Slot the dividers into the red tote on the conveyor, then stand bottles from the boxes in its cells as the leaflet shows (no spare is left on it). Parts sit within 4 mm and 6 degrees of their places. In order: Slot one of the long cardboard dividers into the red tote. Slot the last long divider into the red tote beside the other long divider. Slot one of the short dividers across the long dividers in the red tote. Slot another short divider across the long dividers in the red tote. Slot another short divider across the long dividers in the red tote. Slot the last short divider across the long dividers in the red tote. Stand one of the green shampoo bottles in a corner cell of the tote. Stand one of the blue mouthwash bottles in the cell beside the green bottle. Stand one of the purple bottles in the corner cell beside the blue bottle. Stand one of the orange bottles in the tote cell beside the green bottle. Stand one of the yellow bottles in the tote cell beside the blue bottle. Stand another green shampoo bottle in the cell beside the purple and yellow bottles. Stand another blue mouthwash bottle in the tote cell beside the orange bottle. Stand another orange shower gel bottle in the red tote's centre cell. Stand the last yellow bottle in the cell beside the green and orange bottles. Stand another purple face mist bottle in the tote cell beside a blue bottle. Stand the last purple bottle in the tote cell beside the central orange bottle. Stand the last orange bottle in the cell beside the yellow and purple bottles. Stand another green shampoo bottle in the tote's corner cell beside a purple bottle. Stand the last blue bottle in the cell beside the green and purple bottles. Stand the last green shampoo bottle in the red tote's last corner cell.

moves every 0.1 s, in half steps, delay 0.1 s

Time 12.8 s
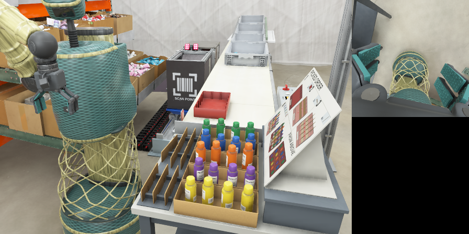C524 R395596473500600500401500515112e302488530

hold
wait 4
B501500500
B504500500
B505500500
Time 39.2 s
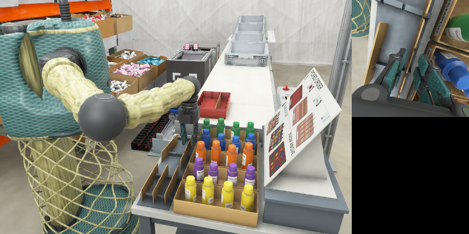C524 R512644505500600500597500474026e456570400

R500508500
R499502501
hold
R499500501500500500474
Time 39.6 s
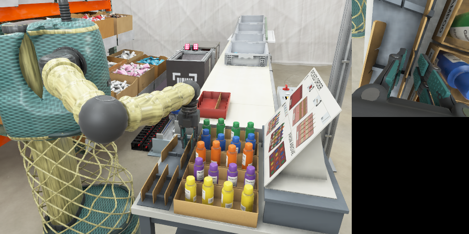C524 R512647505500600500597500474026e456570400

hold
hold
hold
hold
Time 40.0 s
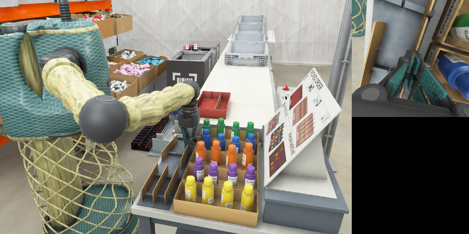C524 R511647505500600500597500474002e456571400

hold
R501486501
R501470501e494496494
R500448500e494490494
R500430500
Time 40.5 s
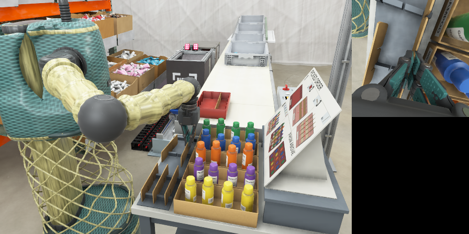C524 R511643505500600500597500474002e456570399

R500422503500500500500
R501424510
R507438527e524478515
R516454549e548484531
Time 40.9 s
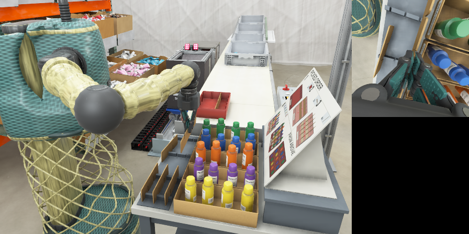C524 R512629505501600500597499474002e455564399

R523468576e572482549
R527476595e586482563
R530486606e594488576
R530494609e591490582
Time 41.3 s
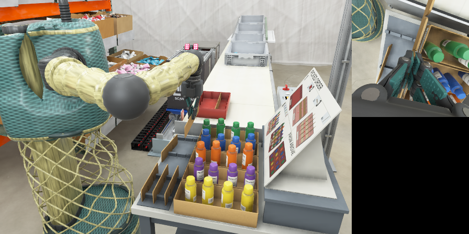C524 R517621523500600499597500474002e470560409

R531498607e585494585
R531500607e579496587
R530504609e575500592
R531504607e570500595
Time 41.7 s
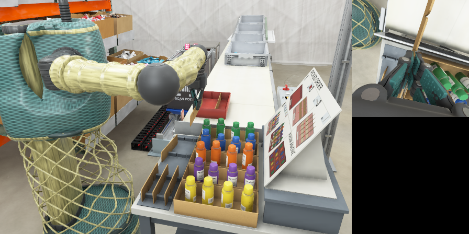C524 R523620546499600499597500474002e488558429

R531506607e564502595
R531508607e557500593
R530510606e553504597
R531510605e547504597
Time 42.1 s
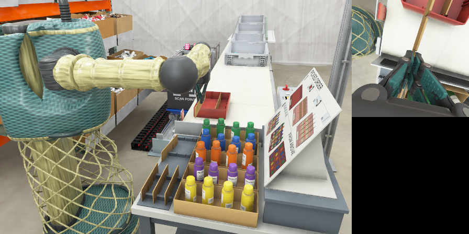C524 R529622570499600499597500474002e502558450

R533510606e543508599
R531510607e539508603
R531510605e533506603
R533510603e527506600
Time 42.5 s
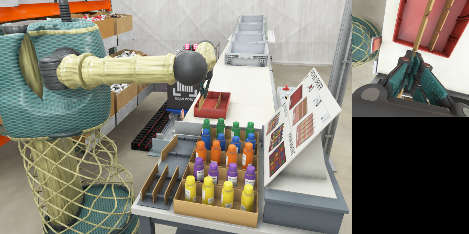C524 R535624593499600499597501474002e512559473

R531510602e522506598
R529512599e517512596
R527512589e512512585
R523512573e507508572
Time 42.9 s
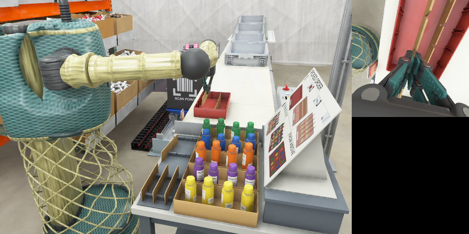C524 R541626615499600499597501474002e516561495

R519512555e504508558
R516512544e502508541
R510512530e502510530
R506510517
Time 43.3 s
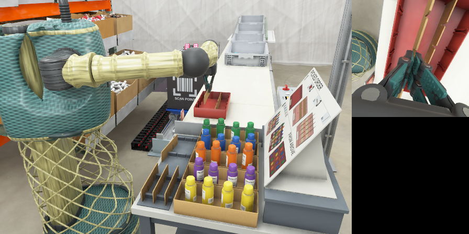C524 R545629627500600500597500474002e517563509

hold
hold
hold
hold
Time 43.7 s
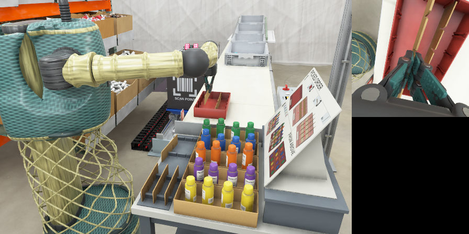C524 R545630628500600500597500474002e517564512

R501512499
R500522497
R499526499
R500522500
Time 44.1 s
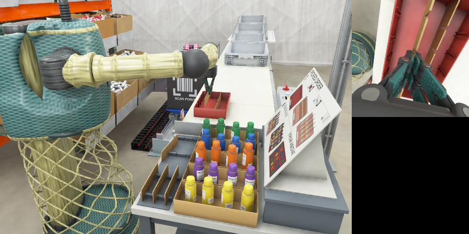C524 R545632628500600500597500474002e517565511

R500524500
R500530500e501524499
R500540500e500530500
R500546500e500526503
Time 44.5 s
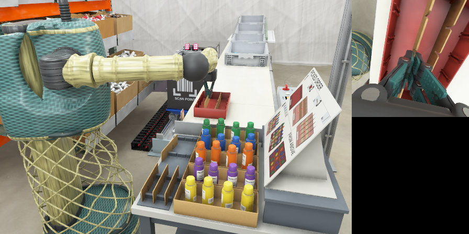C524 R545639628500600500597500474002e518568512

R500538500e500520503
R500526500e503514500
R500512500
hold
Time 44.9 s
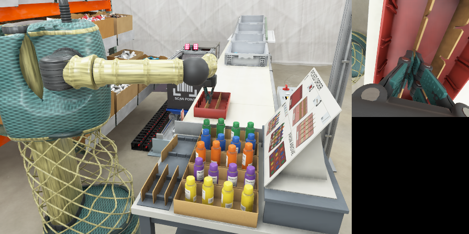C524 R545647628500600500597500474002e517572512

hold
R500500500500500500520
hold
hold
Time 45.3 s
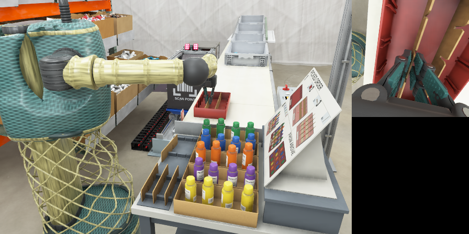C524 R545647628500600500597500474021e517573512

hold
R500496500
R500482500
R499466499
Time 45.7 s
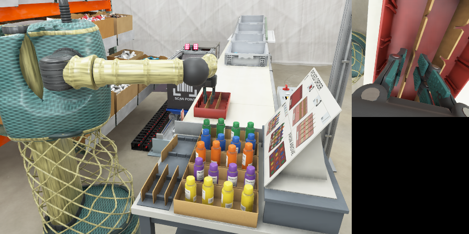C524 R545646628500600500597500474026e517572512

R499448499e500476494
R496440493e500474489
R487444473e498470467
R476456451e497476443
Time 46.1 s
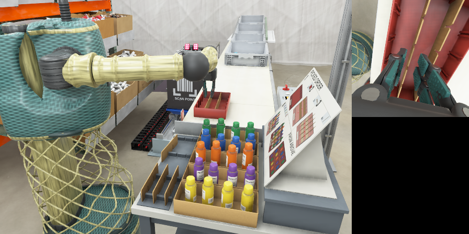C524 R545635627500600500597500474026e517567511

R466470427500502500500e494482424
R460478410e488482401
R453488400499504501500e484490397
R454490398e480492398
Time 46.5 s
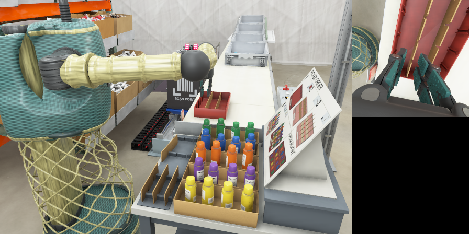C524 R537629610501600500596499473026e516562494

R453496397500504503500e474494395
R453500397500504503500e470498397
R452502396499504501500e464500394
R453504397499504501500e460500398
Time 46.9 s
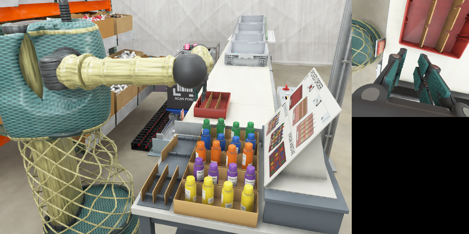C524 R528628587501600501595499470026e511561471

R452506398e456502403
R453506397500504503500e450504403
R453508397e445504405
R453508397499504501500e439500405
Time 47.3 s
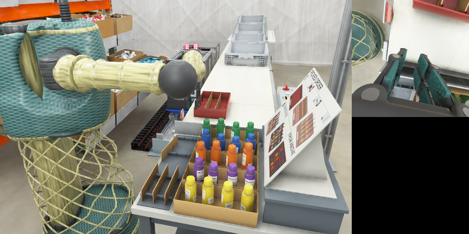C524 R518629565501600501595499467026e502561449

R452510398e433504405
R454506398499504501500e428508405
R453510397e420510407
R453510397499504501500e413504411
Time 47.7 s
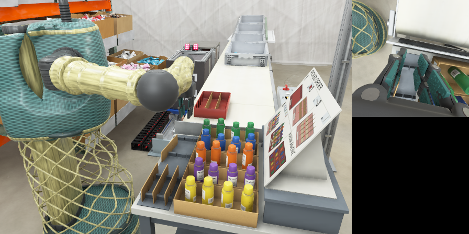C524 R509630546501600500594499465026e488563427

R452512398499504501500e406508413
R453508400499504501500e399508414
R454510401e396508423
R457510404499502501500e391510425
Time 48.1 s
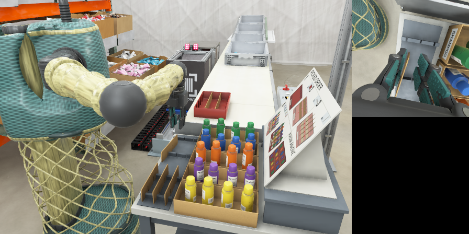C524 R499633520501600500593500463026e467564408

R462510417e401512441
R466512429499502501500
R476508445
R480508458
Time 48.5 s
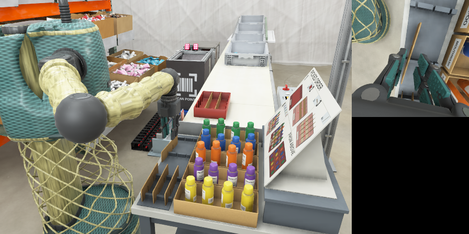C524 R492635504500600500592500462026e446566394

R486508472
R491508483
hold
R500502500
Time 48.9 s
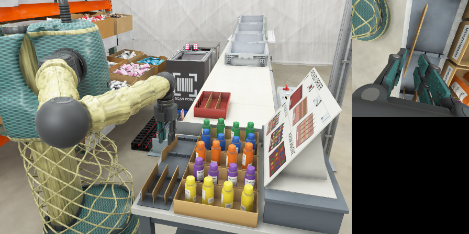C524 R488637497500600500592500461026e437567389

hold
hold
R500510500
R500524500
R500536500
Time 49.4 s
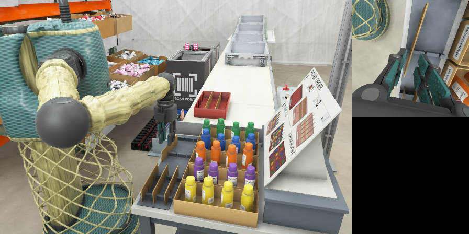C524 R488638497500600500592500461026e437567389

R500540500
R499534501
R499520501
hold
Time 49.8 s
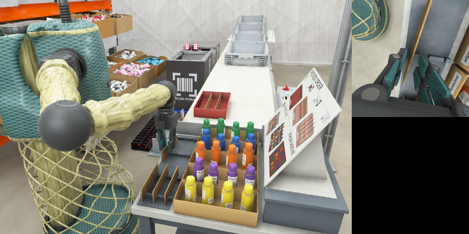C524 R489645497500600500592500461026e438570390

hold
R500500500500500500474
hold
hold
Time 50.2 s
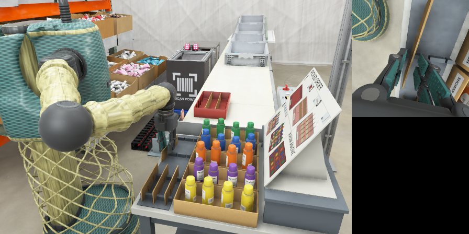C524 R489647497500600500592500461022e438570390

hold
hold
hold
R501486501
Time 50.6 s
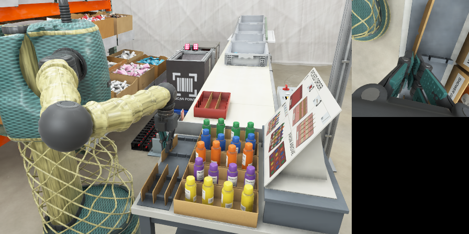C524 R488647497499600500592500462002e438570390

R501470501
R501446501e491488494
R500430500e490486496
R501426501
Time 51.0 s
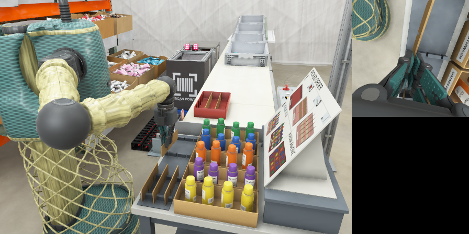C524 R488641497500600500592500462002e437568390

R503430506500502500500
R510442524500504500500
R519456547500506500500
R531470573499512501500e593482542
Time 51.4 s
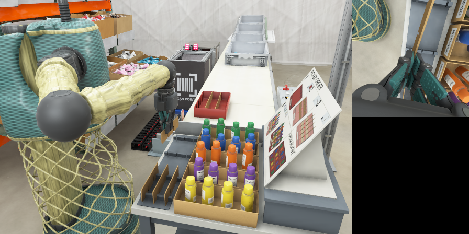C524 R489626499501600500592500460002e438563390

R540478590499518501500e613482559
R543484599500524500500e616480570
R544488603501530499500e612484577
R541494603501532499500e605486582
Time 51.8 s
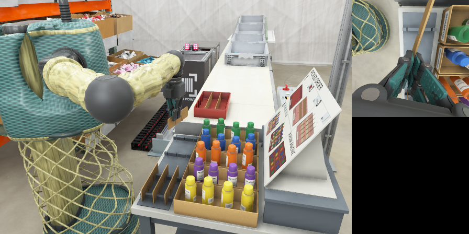C524 R498621520500600499584500446002e461559403

R543498602501532499500e598488586
R544500603501532499500e591488587
R544502603501532499500e585494590
R544504603501532499500e578498592
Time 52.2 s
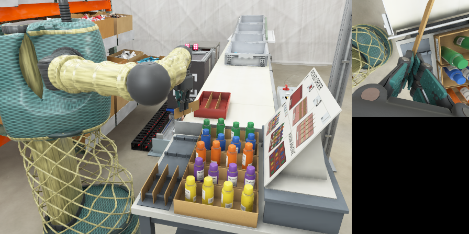C524 R507620542500600499569500427002e482556422

R544504603501532499500e571494593
R543506602501532499500e564496592
R544506600501532499500e558500595
R546506602501532499500e554502599
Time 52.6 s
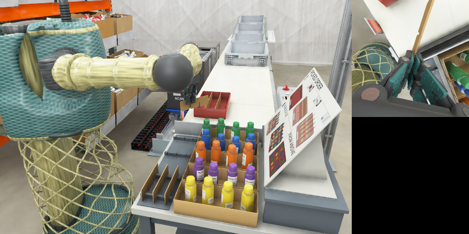C524 R516621565500600499549500413002e498555444

R544508600501532499500e547502595
R544508600501532499500e543502599
R546508599501532499500e537502596
R544508600501532499500e533504597
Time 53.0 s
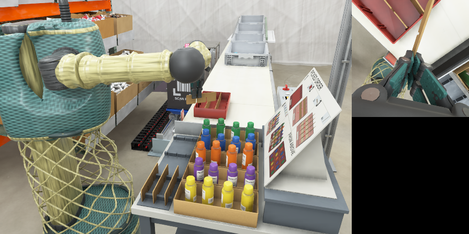C524 R525623587499600499527500404002e509555466

R544508600501532499500e529506599
R546508602500532497500e524506603
R546508602500532497500e519506600
R544508600503532497500e514506602
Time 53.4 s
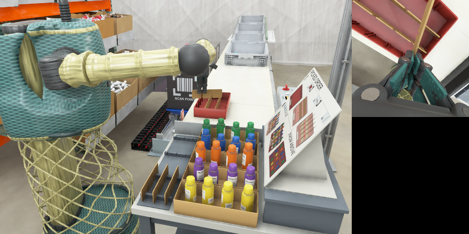C524 R534624609499600499503499400002e515556489

R546508599503532497500e510508600
R546508596500528497500e506510605
R544510595500524497500e500510599
R538512583503516497500e497512585
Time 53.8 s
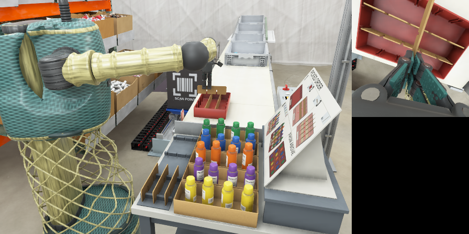C524 R542625629499600499483499401002e517557512

R533510569503510497500e496514575
R527510552e495512557
R520512542500502497500e495510551
R513512527
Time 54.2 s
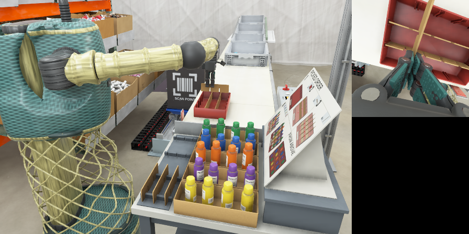C524 R549628645499600500475500403002e516560529

R510512513
R506506503
hold
hold
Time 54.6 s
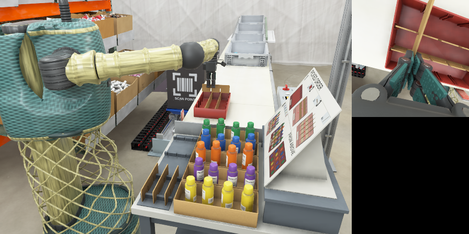C524 R550630649500600500474500403002e515562535

hold
R503500497
R501500496
hold
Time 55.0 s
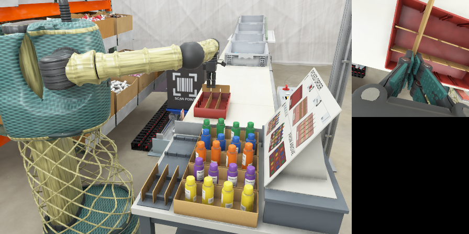C524 R551630648500600500474500403002e515561534

R499500499
hold
hold
R500510500
R500522500
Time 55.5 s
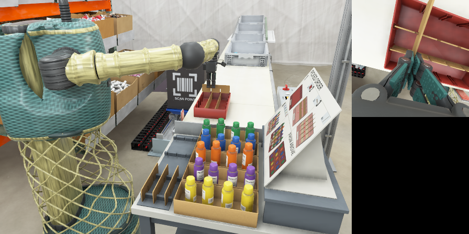C524 R551630648500600500474500403002e515561534

R500526500
R499524499e501516501
R499524499e501518501
R500528500e500518497
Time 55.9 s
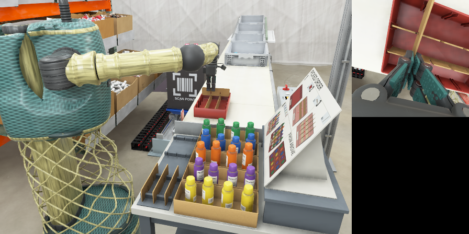C524 R550636648500600500474500403002e515564534

R501540499e500520503
R500546500e500524503
R499540499e500520500
R500524500
